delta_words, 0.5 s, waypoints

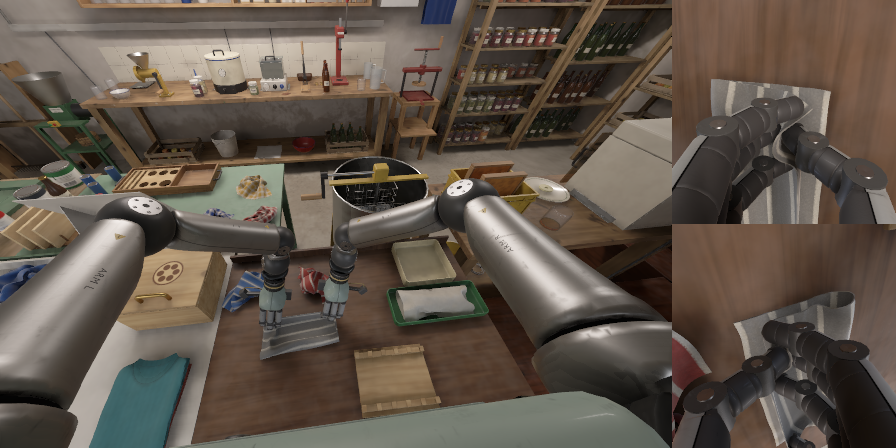R -19 739 290, -19 90 -38, 10 -37 -92, 0, tips 0 -5 144, 23 -5 144, 0 8 149, -23 -3 144. L -206 736 263, -17 90 -39, -10 38 92, 0, tips 0 8 145, 23 4 144, 0 -9 150, -23 4 144. Base. Camera 780, 0 73 69, 100 0 0

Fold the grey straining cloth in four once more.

R right 14 down 9 away 4 tipaway 0t500510495i500500500m500487494r500499499 L right 13 down 8 away 4t500489494i500500500m500514494r500500500 B500500500
